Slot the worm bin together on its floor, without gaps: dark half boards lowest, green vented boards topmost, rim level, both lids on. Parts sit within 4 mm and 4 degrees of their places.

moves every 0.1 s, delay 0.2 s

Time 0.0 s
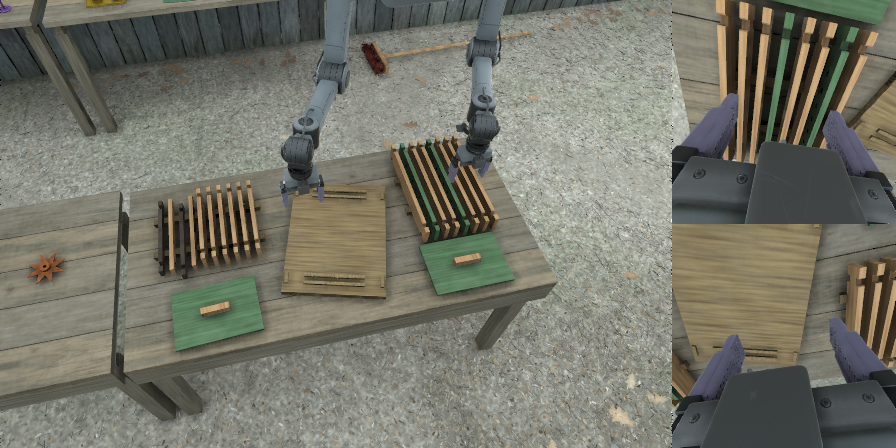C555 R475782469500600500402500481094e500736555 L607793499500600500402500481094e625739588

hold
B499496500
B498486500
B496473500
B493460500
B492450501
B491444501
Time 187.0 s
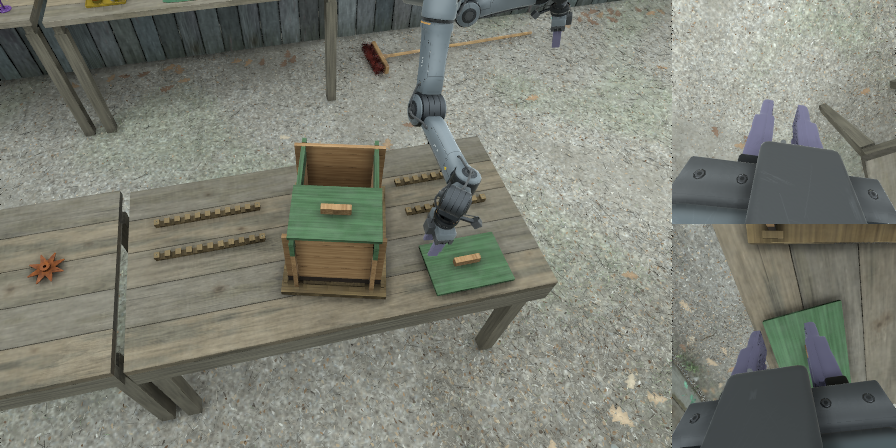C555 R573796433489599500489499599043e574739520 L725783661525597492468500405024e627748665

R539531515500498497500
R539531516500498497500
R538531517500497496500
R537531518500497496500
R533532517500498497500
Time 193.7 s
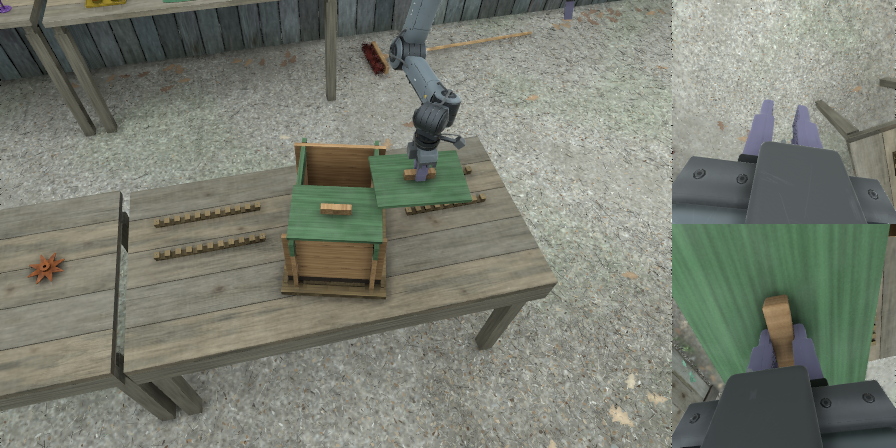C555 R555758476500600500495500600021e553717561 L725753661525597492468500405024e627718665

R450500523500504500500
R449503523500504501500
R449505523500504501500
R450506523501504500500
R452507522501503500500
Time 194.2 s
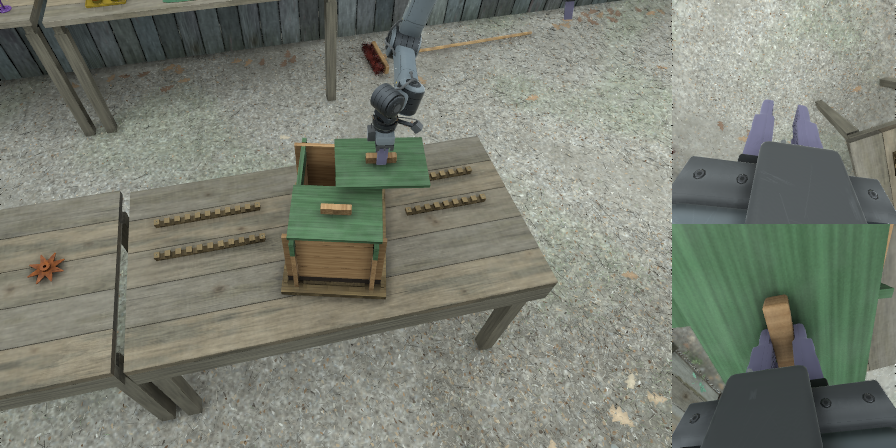C555 R528758489500600500502500600021e555717569 L725753661525597492468500405024e627718665

R454510521500503501500
R461514518500503501500
R476518511
R489516504
R497508501
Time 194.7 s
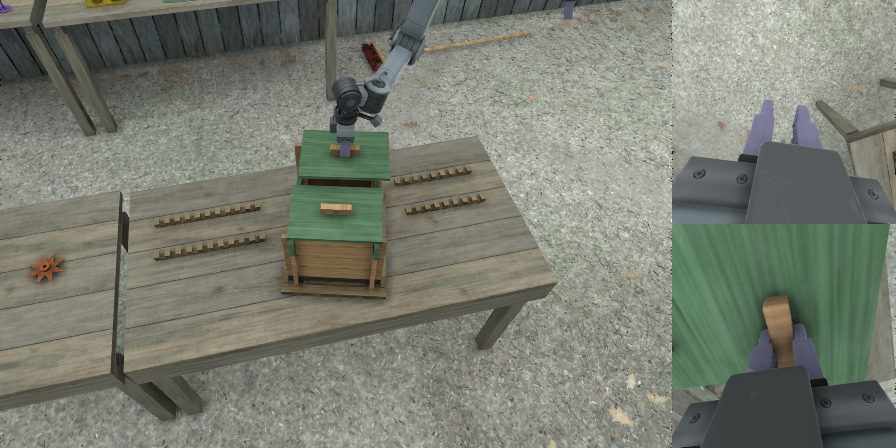C555 R505764501500600500507500600021e559718566 L725753661525597492468500405024e627718665

R499501500500501500500
hold
hold
R500504499
R499509498
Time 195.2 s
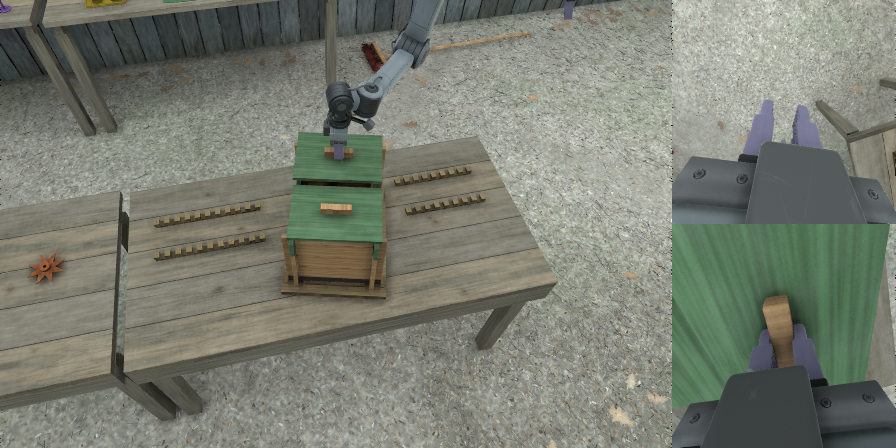C555 R503767502500600500508500600021e560718564 L725753661525597492468500405024e627718665

R500510499
R500509500
R500509500
R500507499
R500503499
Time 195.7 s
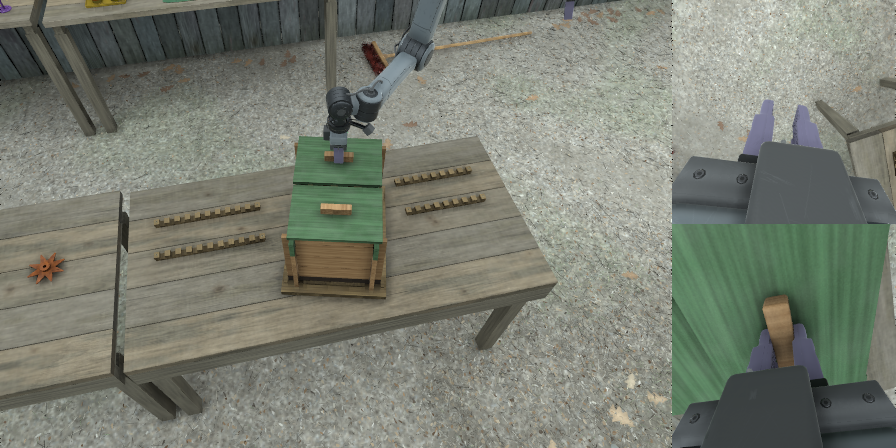C555 R503772502500600500508500600021e564719561 L725753661525597492468500405024e627718665

hold
hold
R500501500500500501522
hold
hold
hold
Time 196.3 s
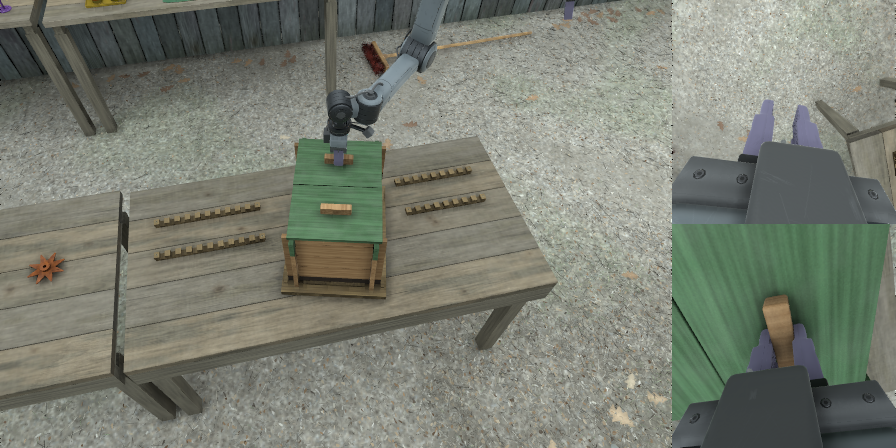C555 R503774502500600500508500600022e565719560 L725753661525597492468500405024e627718665

hold
hold
hold
hold
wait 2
R500499500
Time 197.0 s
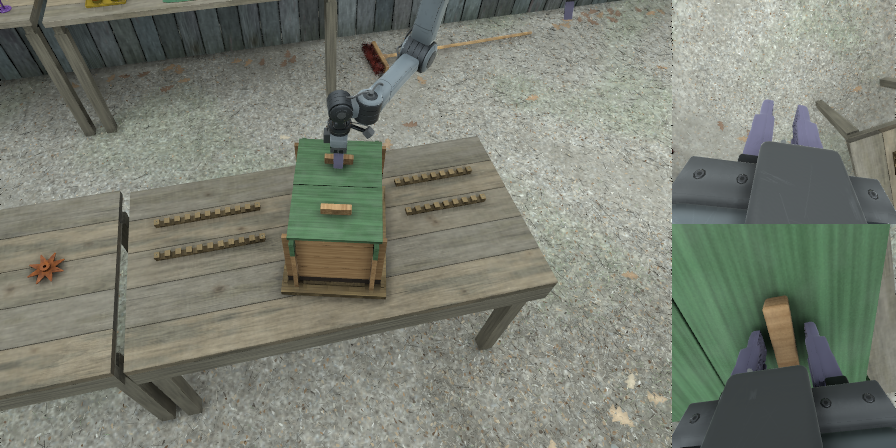C555 R503774502499600500508500600043e565719560 L725753661525597492468500405024e627718665

R500491500
R500482500
R499474500499500501500
R499470500497500503500
R498473499495500505500
R498480499493500507500
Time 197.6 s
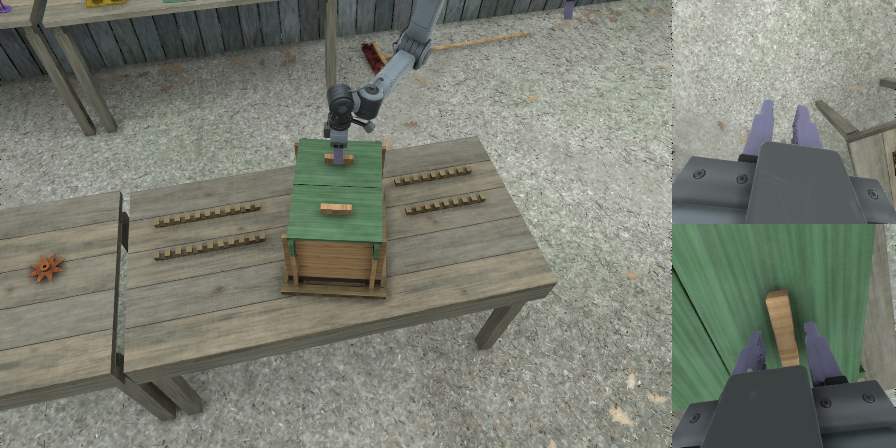C555 R503765502498600499508501600043e560718567 L725753661525597492468500405024e627718665

R499487498494500507500
R499492499496500505500
R499496499498500503500
hold
R500500500
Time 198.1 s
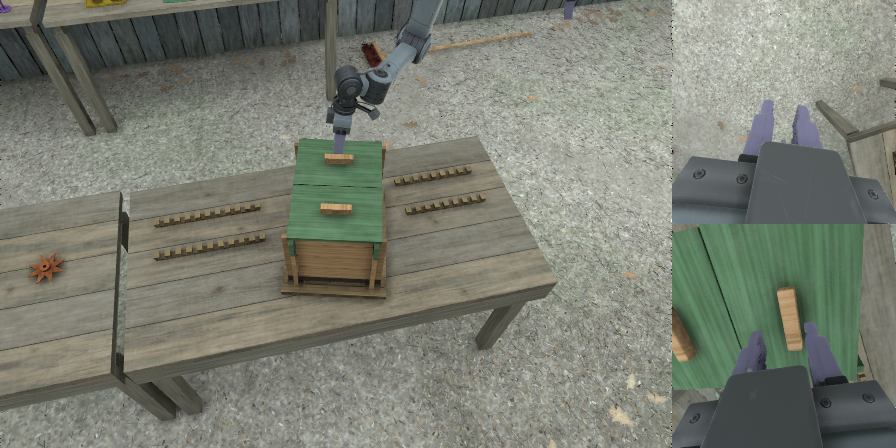C555 R502756501487599489507512599043e563718570 L725753661525597492468500405024e627718665

hold
hold
hold
hold
hold
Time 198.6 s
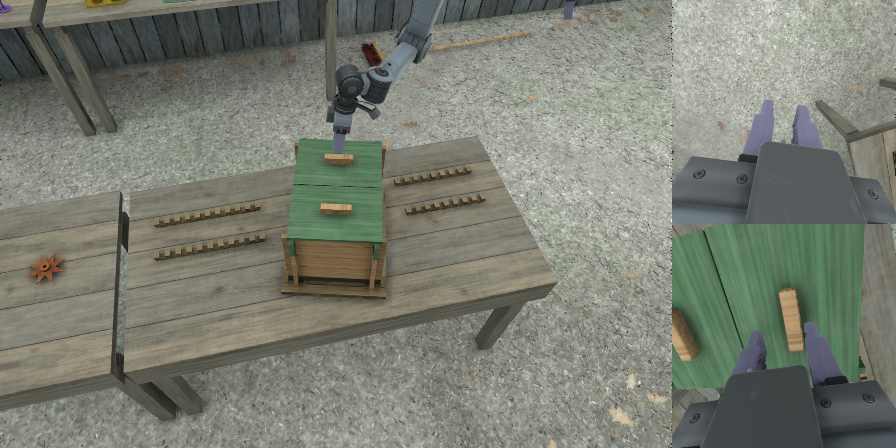C555 R502756501486598489507512599043e563718571 L725753661525597492468500405024e627718665

hold
hold
hold
hold
hold
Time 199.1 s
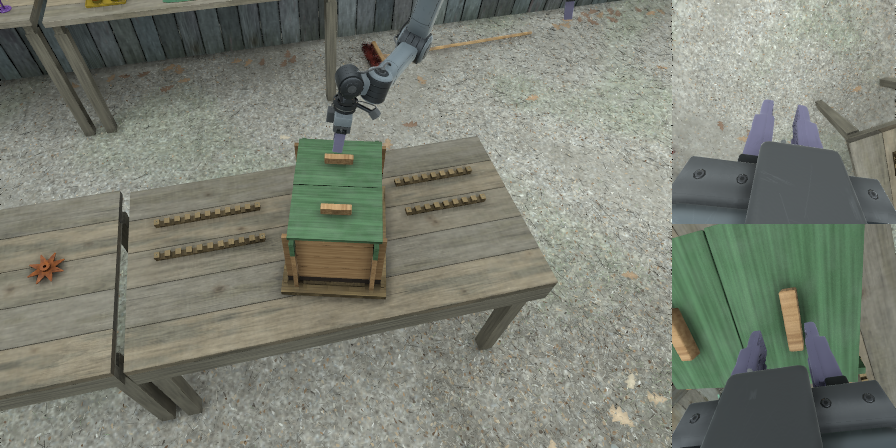C555 R502756501486598489507512599043e563718571 L725753661525597492468500405024e627718665

done
